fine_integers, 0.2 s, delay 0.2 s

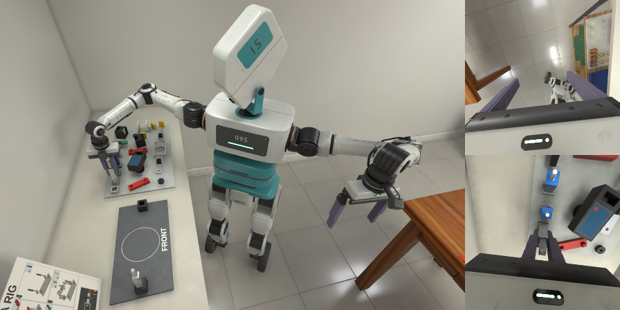R 229 -620 87, 0 0 -100, -55 83 0, 22. L 316 415 349, 0 0 -100, 48 -88 0, 128. Base. Camera 850 185 989, -71 -22 -67, -33 94 4
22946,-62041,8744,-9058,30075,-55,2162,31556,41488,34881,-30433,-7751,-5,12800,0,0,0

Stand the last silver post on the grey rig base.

22953,-62047,13921,-9057,30061,-68,0,31555,41487,34881,-30433,-7752,-4,12800,3,-8,-3
